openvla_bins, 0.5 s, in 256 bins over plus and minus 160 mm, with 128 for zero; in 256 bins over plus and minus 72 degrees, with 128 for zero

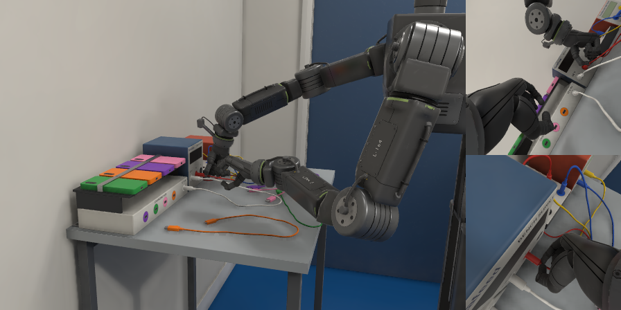R -84 69 1397, -44 86 -25, 15 34 93, 0, tips 13 31 90, 16 44 93, 5 38 53, -9 36 47, -18 35 43. L -39 69 1198, -76 57 32, 48 81 -33, 6, tips 15 -26 90, 15 -53 92, 6 -36 62, -8 -34 55, -18 -32 50. Base. Camera 1255, 1 -97 -24

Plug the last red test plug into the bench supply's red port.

133 128 127 128 128 128 19 128 118 130 126 141 130 128 128 132 128 127 132 129 126 133 183 123 138 118 150 101 29 128 130 128 127 127 128 128 128 128 128 128 128 128 128 128 128 128 128
